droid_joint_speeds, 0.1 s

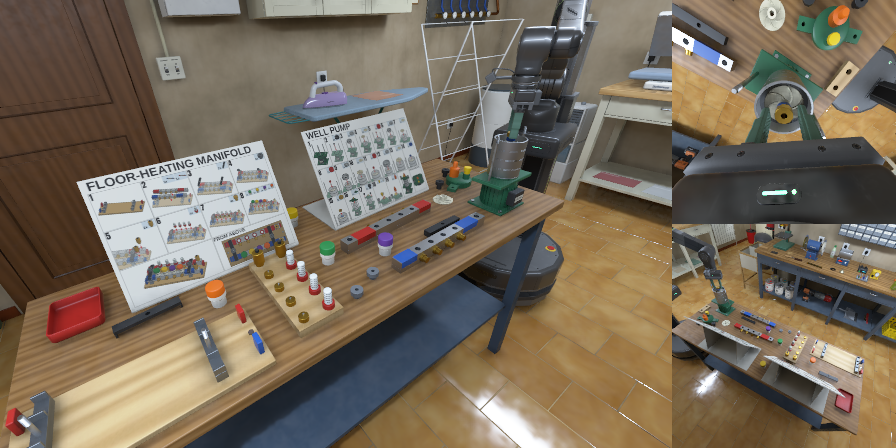R joints -15 43 67 0 69 79, 639 87 1016, 0 0 -100, -90 -43 0, 39. Torso joints 486. Base. Camera 1655 383 1297, -59 -61 -52, -70 71 -4

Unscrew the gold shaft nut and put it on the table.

[0.00, 0.01, -0.01, -0.01, 0.02, 2.08, 0.65, 0.000, 0.000, 0.000, 0.00]
